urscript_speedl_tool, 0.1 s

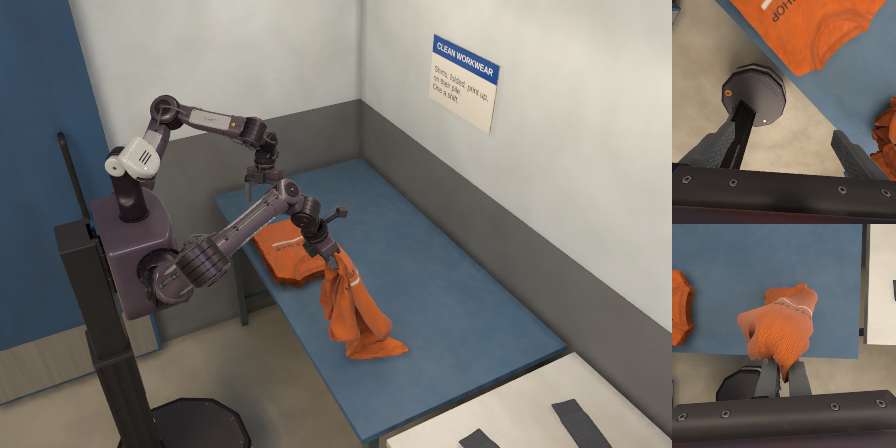R -27 1027 1242, 28 94 19, 55 0 -84, 9. L -253 1084 1639, -6 97 -22, 93 -2 -36, 110. Base. Camera 2237, -1 58 81, 100 1 0

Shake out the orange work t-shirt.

speedl(in_tool([-0.069, -0.038, -0.041, 0.00, 0.00, 0.00]), a=5) # right
rq_move(243) # right
speedl(in_tool([-0.037, -0.038, 0.015, -0.17, -0.13, -0.51]), a=5) # left
rq_move(0) # left
set_base([0.000, 0.000, 0.00])
